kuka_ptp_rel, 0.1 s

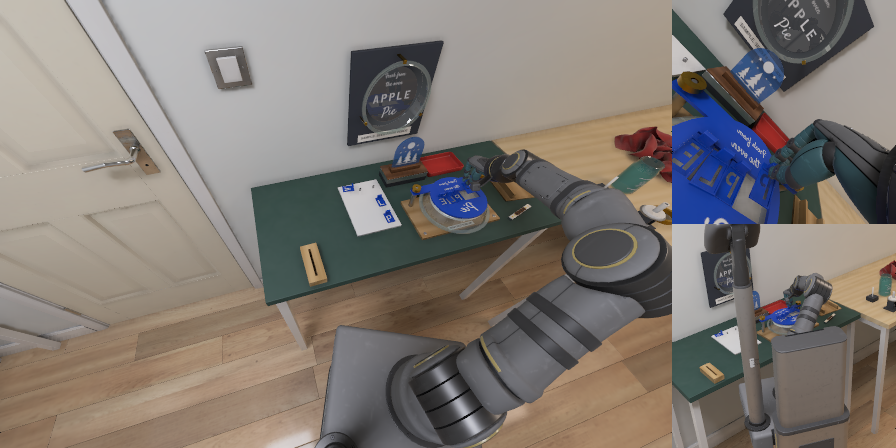R joints 56 44 48 84 -13 20 -36, 626 -150 928, 21 -6 -97, 95 26 19, 1, tips 13 31 105, 19 43 106, 6 45 105. Torso joints 497. Base. Camera 13 168 1461, 59 8 -80, 13 -99 0

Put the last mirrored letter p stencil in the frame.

GRIP(0.0)
